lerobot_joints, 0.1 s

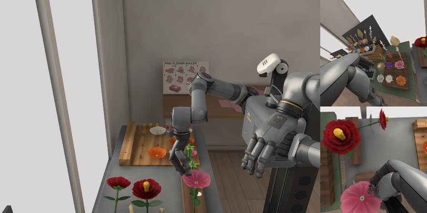R joints 115 17 -81 77 119 -76 128, 466 250 245, -45 57 -69, 52 -46 -72, 0, tips 17 39 124, 24 53 125, 6 53 125, -13 41 59. L joints 106 136 -58 104 -84 107 -155, 300 478 472, 0 0 -100, -82 -58 -1, 96, tips 17 13 122, 29 -106 123, 6 -107 125, -18 -107 121. Torso joints 585. Base. Camera 594 1067 910, -3 -91 -42, -100 4 -1
{"right_j1.pos": 114.7, "right_j2.pos": 17.0, "right_j3.pos": -81.2, "right_j4.pos": 76.7, "right_j5.pos": 119.3, "right_j6.pos": -76.4, "right_j7.pos": 127.6, "right_grip.pos": 0, "right_thumb_x.pos": 16.7, "right_thumb_y.pos": 38.9, "right_thumb_z.pos": 123.7, "right_index_x.pos": 24.0, "right_index_y.pos": 53.5, "right_index_z.pos": 125.4, "right_middle_x.pos": 5.6, "right_middle_y.pos": 52.8, "right_middle_z.pos": 124.7, "right_ring_x.pos": -13.4, "right_ring_y.pos": 41.3, "right_ring_z.pos": 59.2, "left_j1.pos": 106.4, "left_j2.pos": 135.7, "left_j3.pos": -57.9, "left_j4.pos": 103.6, "left_j5.pos": -84.4, "left_j6.pos": 106.7, "left_j7.pos": -154.8, "left_grip.pos": 100, "left_thumb_x.pos": 16.9, "left_thumb_y.pos": 12.6, "left_thumb_z.pos": 122.0, "left_index_x.pos": 29.1, "left_index_y.pos": -106.0, "left_index_z.pos": 123.5, "left_middle_x.pos": 5.6, "left_middle_y.pos": -106.9, "left_middle_z.pos": 124.6, "left_ring_x.pos": -18.0, "left_ring_y.pos": -107.0, "left_ring_z.pos": 121.0, "t1.pos": 584.8, "forward.pos": 0.0, "left.pos": 0.0, "turn_left.pos": 0.0}

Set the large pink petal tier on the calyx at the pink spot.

{"right_j1.pos": 114.3, "right_j2.pos": 16.9, "right_j3.pos": -81.5, "right_j4.pos": 76.9, "right_j5.pos": 119.0, "right_j6.pos": -75.9, "right_j7.pos": 127.6, "right_grip.pos": 0, "right_thumb_x.pos": 17.6, "right_thumb_y.pos": 45.5, "right_thumb_z.pos": 121.9, "right_index_x.pos": 24.0, "right_index_y.pos": 50.1, "right_index_z.pos": 124.0, "right_middle_x.pos": 5.6, "right_middle_y.pos": 50.4, "right_middle_z.pos": 123.5, "right_ring_x.pos": -13.3, "right_ring_y.pos": 41.3, "right_ring_z.pos": 59.6, "left_j1.pos": 106.4, "left_j2.pos": 135.7, "left_j3.pos": -57.9, "left_j4.pos": 103.6, "left_j5.pos": -84.4, "left_j6.pos": 106.7, "left_j7.pos": -154.8, "left_grip.pos": 100, "left_thumb_x.pos": 16.8, "left_thumb_y.pos": 12.6, "left_thumb_z.pos": 122.0, "left_index_x.pos": 29.1, "left_index_y.pos": -106.0, "left_index_z.pos": 123.5, "left_middle_x.pos": 5.6, "left_middle_y.pos": -106.9, "left_middle_z.pos": 124.6, "left_ring_x.pos": -18.0, "left_ring_y.pos": -107.0, "left_ring_z.pos": 121.0, "t1.pos": 584.8, "forward.pos": 0.0, "left.pos": 0.0, "turn_left.pos": 0.0}
